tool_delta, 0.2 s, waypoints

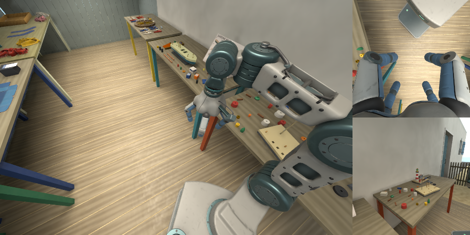R 115 416 309, 0 100 0, -94 0 33, 94, tips 0 -57 157, 57 0 158, 0 57 158, -57 0 158. Base. Head 19 51. Camera 757, 0 78 62, 100 0 0

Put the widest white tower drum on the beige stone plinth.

R500499500500500500501t500500500i500500500m500500500r500500500 B501500506
